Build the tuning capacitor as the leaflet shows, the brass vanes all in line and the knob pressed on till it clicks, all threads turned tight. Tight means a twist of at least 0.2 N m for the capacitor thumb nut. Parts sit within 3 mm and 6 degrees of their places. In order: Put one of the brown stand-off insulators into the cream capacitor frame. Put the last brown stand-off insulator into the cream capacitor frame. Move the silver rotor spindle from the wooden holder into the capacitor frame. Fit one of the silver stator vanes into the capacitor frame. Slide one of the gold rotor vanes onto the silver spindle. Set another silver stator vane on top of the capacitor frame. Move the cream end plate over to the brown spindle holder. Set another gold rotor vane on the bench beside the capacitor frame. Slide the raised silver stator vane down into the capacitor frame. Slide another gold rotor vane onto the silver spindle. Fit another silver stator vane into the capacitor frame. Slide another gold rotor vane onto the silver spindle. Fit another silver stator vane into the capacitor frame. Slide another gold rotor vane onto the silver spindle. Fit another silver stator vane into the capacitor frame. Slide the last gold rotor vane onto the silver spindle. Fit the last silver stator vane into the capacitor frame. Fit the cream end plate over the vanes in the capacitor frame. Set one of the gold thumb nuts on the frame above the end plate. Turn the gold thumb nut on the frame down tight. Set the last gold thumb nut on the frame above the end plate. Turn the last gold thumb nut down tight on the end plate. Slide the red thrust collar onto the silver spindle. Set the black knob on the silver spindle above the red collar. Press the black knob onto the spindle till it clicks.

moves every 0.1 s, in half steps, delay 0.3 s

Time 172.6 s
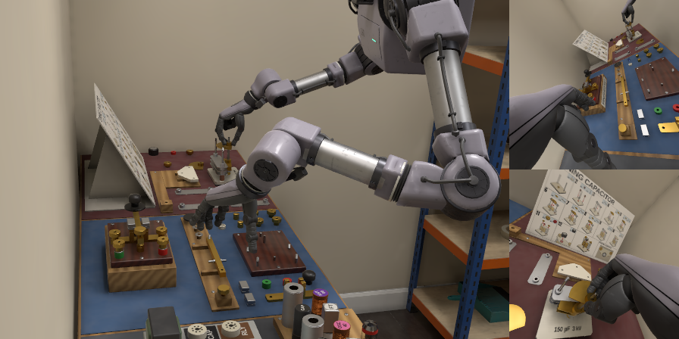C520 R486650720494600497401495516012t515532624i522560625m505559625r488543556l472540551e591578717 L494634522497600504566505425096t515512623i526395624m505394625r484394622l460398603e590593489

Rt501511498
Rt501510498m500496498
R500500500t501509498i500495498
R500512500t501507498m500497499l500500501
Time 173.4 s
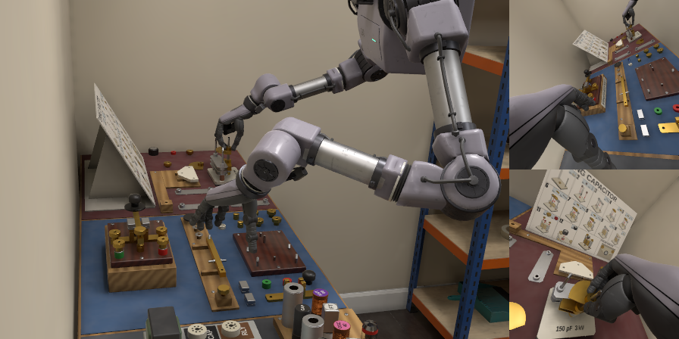C520 R486653720494600497401495516013t514531625i522559625m505559625r488543555l472540550e591582714 L494634522497600504566505425096t515512623i526395624m505394625r484394622l460398603e590593489

R500516500t502514496i499492497m500494497r500500499
R500508500t502517495i499490497m500492497l500500499
Rm500493497r500501498l500501498
hold
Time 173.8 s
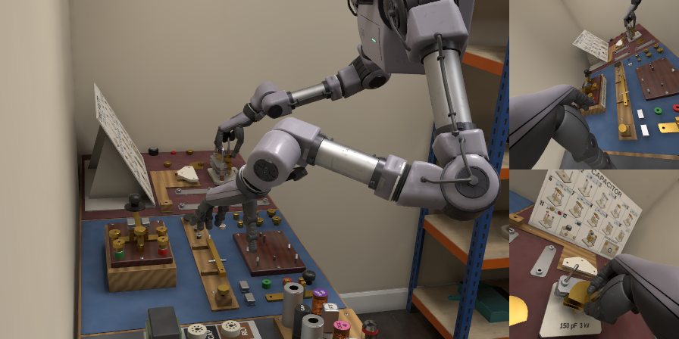C520 R486660720494600497401495515014t515531624i522560626m505559625r488542559l472539553e590587709 L494634522497600504566505425096t515512623i526395624m505394625r484394622l460398603e590593489

Rt502515496i499492497r500501499
Rt502514496m500495498
Rt501513497i499493498
Rt501507498i500496499m500498499
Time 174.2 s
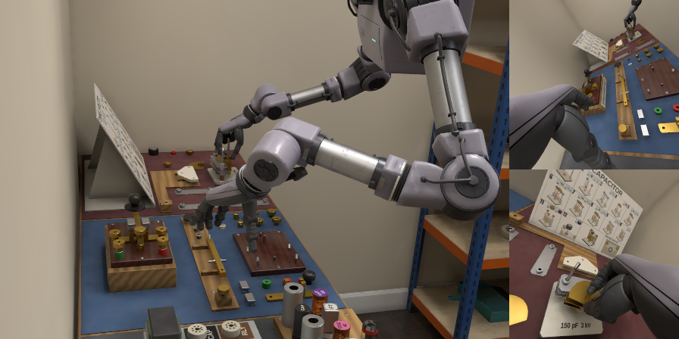C520 R486661720494600497401495515012t515531624i522559625m505558625r488543556l472540551e590588709 L494634522497600504566505425096t515512623i526395624m505394625r484394622l460398603e590593489

Rt500501500i500500501m500499500
Rt500499500i500501500m500501500
R500500500
Rt500499499i500501499m500501499
Rm500501500
Rt500495500i501505500m500506500r500500501
Rt500494500i501509500m500509500r500498504l500499504
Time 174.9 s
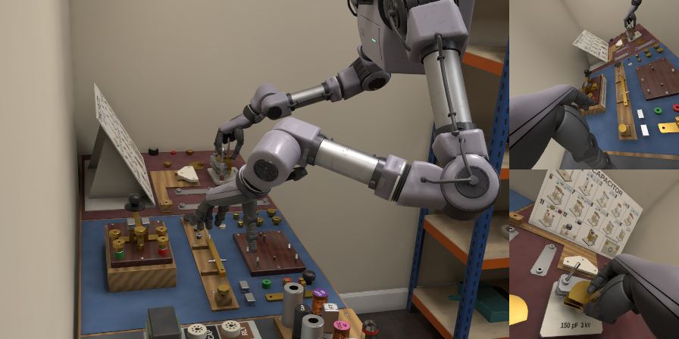C520 R486661720494600497401495515016t515529625i522561626m505560625r488543556l472540551e590588709 L494634522497600504566505425096t515512623i526395624m505394625r484394622l460398603e590593489

Rt500495500i501507500r500499505l501498505
Rt500499500m500504501r500499505l501498506
Rr500499505l500499504
Rr500499504l500499503
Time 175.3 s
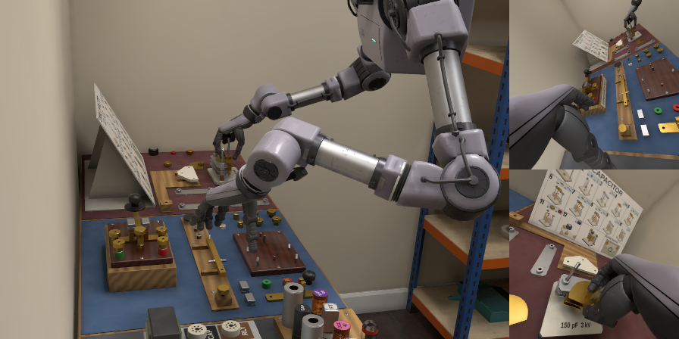C520 R486661720494600497401495515024t515526624i522565626m505565625r488543557l472540552e590588709 L494634522497600504566505425096t515512623i526395624m505394625r484394622l460398603e590593489

Rr500499503l500500502
Rr500499502
Rl500500501
hold
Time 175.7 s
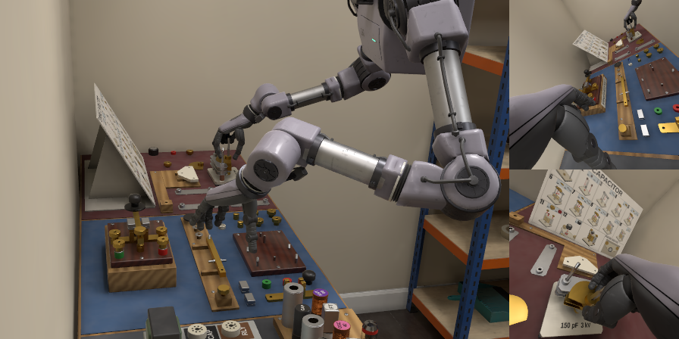C520 R486661720494600497401495515029t515525624i522569625m505569626r489541565l473538559e590588709 L494634522497600504566505425096t515512623i526395624m505394625r484394622l460398603e590593489

hold
R500470502t500503500i500497500m500497500
R500440502t501507499i500496500m500496499l500500499
R500414500t500501500i500499500m500498500l500501500
R495408486500502498500t500504499i500497499m500497499l500500499
R480438451502508498500t500499500i500499500m500500501l500500501
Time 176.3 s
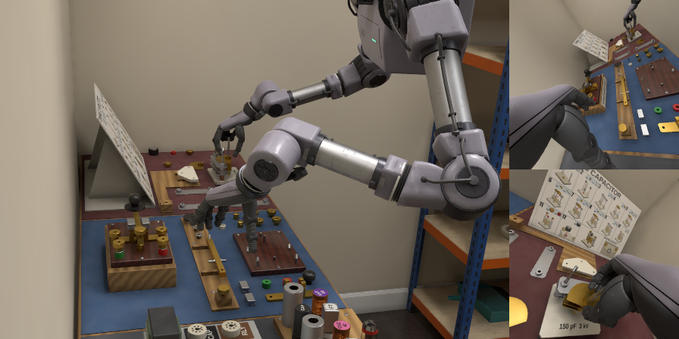C520 R486659720494600497401495515028t515525624i522569625m505568626r489540566l473538560e590586711 L494634521497600504566505425096t515512623i526395624m505394625r484394622l460398603e590593489

R467474416502514500500i500499500m500501500
R461502397502516502500i500501500m500501500
R460518403504516500500i500501500
R465542423504512500500
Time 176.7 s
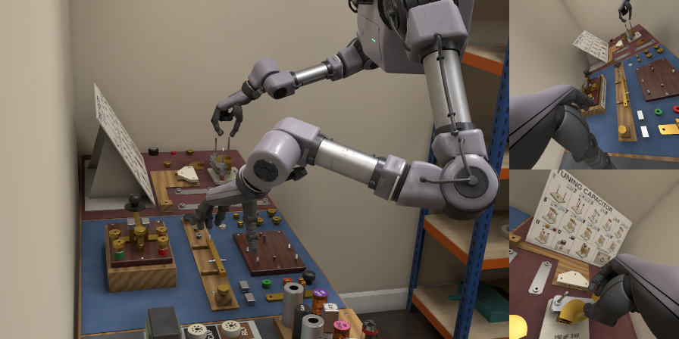C520 R483641714495600499402495519021t515529624i522565625m505565625r489540566l473538559e590575720 L494634522497600504566505425096t515512623i526395624m505394625r484394622l460398603e590593489

R475568440502510500500
R487584465
R493588483500502500500
R498574494
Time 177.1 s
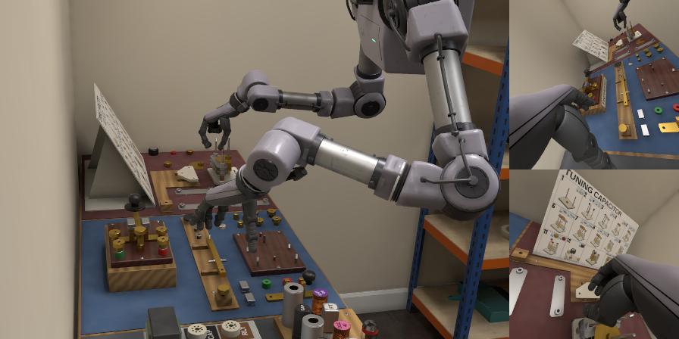C520 R476645696494600501404494528023t515528624i522566625m505566625r489540566l473538560e584603687 L494634522497600504566505425096t515512623i526395624m505394625r484394622l460398603e590593490

R500560498
R502534500
hold
hold
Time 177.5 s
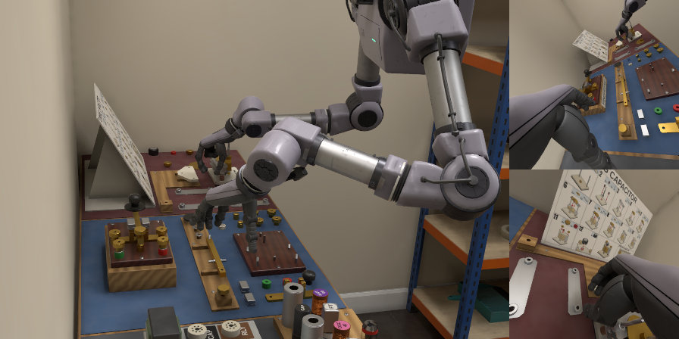C520 R474663690495600501405495531023t515528624i522566625m505566625r489540566l473538560e580608673 L494634522497600504566505425096t515512623i526395624m505394625r484394622l460398603e590593489

hold
hold
R502520498
R502540498
R502546496
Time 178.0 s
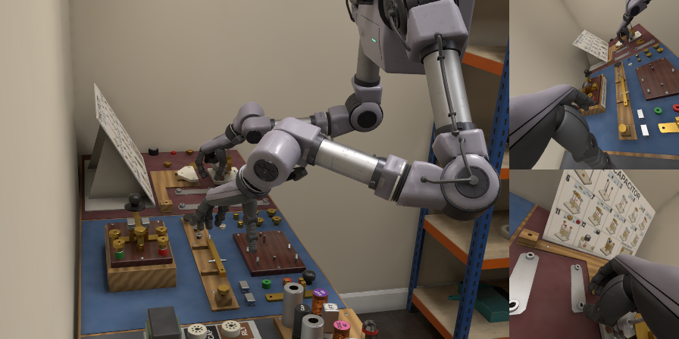C520 R474668690495600501405494531023t515528624i522566625m505566625r489540566l473538560e580609672 L494634522497600504566505425096t515512623i526395624m505394625r484394622l460398603e590593489

R500538498
R500522500
hold
hold
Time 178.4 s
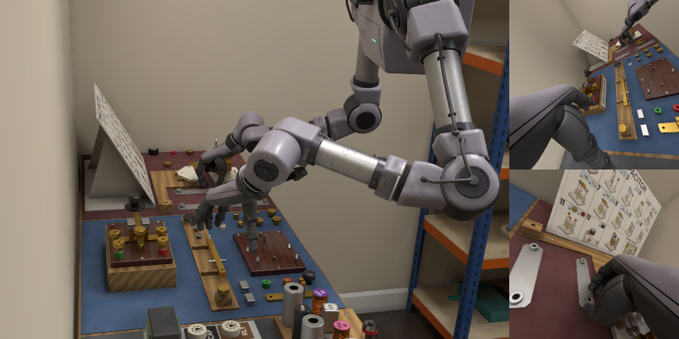C520 R475676690495600501405495531023t515528624i522566625m505566625r489540566l473538560e579609670 L494634522497600504566505425096t515512623i526395624m505394625r484394622l460398603e590593489

hold
Rt500502500i500497500m500497500
Rt500506500i500495500m500495500
Rt500509500
Rt500504500i500495500m500495500
Rt500503500i500495500m500495500
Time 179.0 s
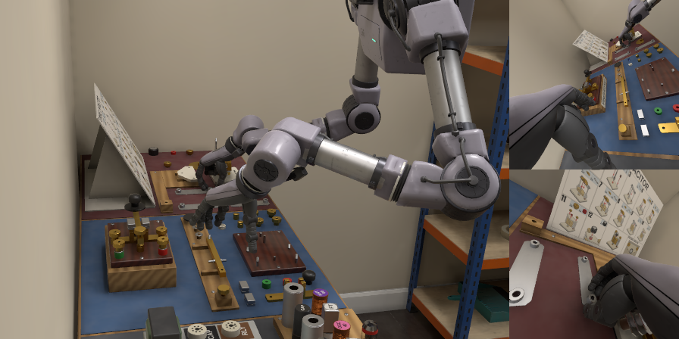C520 R475677690495600501405494531022t515528624i522565625m505565625r489540566l473538560e578609669 L494634522497600504566505425096t515512623i526395624m505394625r484394622l460398603e590593489

Rt500503499i500498499m500498499l500500499
Rt501514495i500494497m500495497r500501498l500500498
Rt502524491i499490496m500491495r500500497l500500497
Rt503525490i499489496m500489494
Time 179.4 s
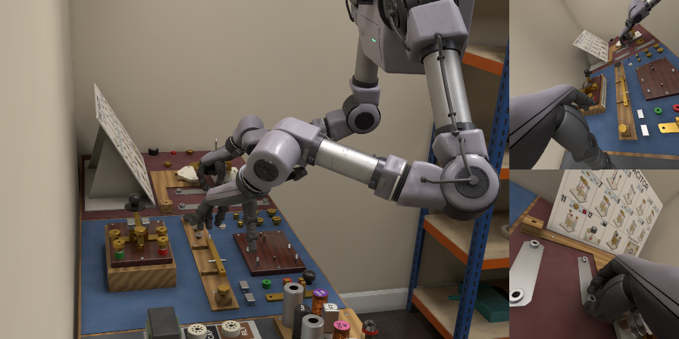C520 R474677690494600501405494531011t515533624i522560626m505558625r489540566l473538560e578609669 L494634522497600504566505425096t515512623i526395624m505394625r484394622l460398603e590593489

Ri499488496m500488494r500500497l500500498
Rr500500497l500500498
Rt503524490l500500498
R500502500r500500497l500500498
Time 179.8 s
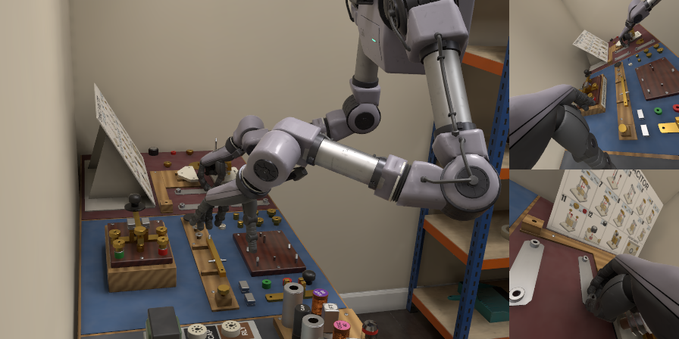C520 R475677690495600501405494531006t515537623i521558624m505558624r489540563l473538557e578609669 L494634522497600504566505425096t515512623i526395624m505394625r484394622l460398603e590593489

R498490500
R494470499r500501497l500501498
R492444501500506500500
R494420502500512500500
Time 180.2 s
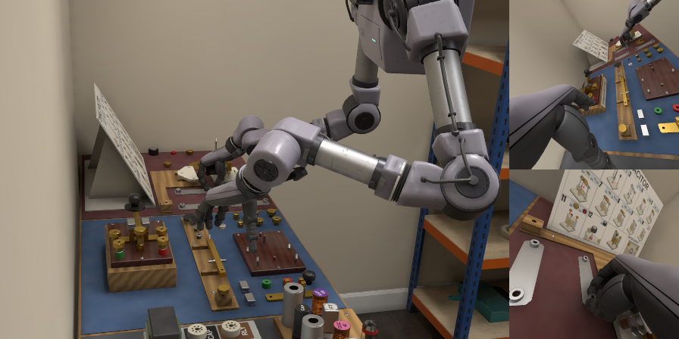C520 R475677690495600501405494531006t515537624i521558624m505558624r489540560l473538555e578609669 L494634522497600504566505425096t515512623i526395624m505394625r484394622l460398603e590593489

R501406508500526500500t503523490r500501499l500501498
R507408515500544500500
R512420519500556500500
R512436519500560500500r500501499l500501499
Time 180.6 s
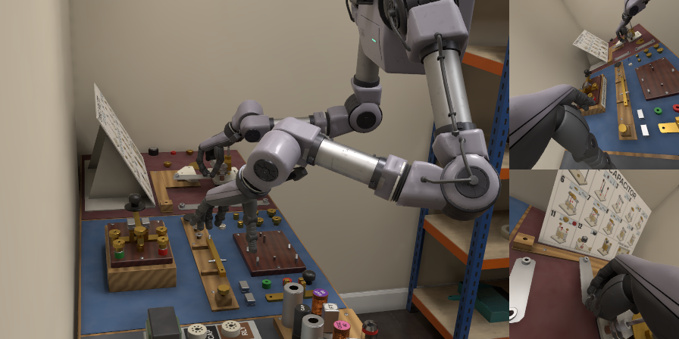C520 R474663690495600502408494538006t515537623i521558625m505558624r488541557l473539553e579609671 L494634522497600504566505425096t515512623i526395624m505394625r484394622l460398603e590593489

R510456521500558498500
R510468521500560498500
R510478521502560500500
R510486521502560500500
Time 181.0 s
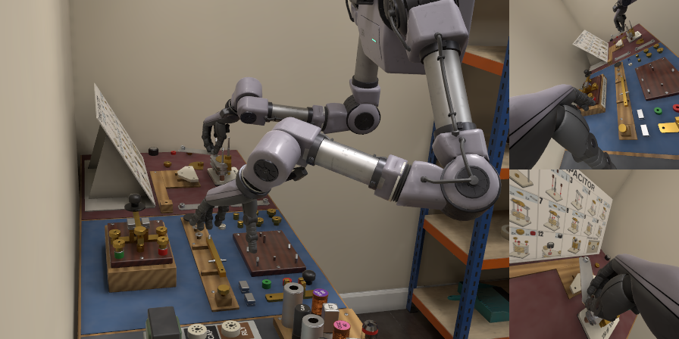C520 R476647694495600503430494572006t515537623i521558625m505558624r488542556l472540551e578609668 L494634522497600504566505425096t515512623i526395624m505394625r484394622l460398603e590593489

R510492521500560498500
R510494521500560498500
R510494521500560498500
R510496521500560500500
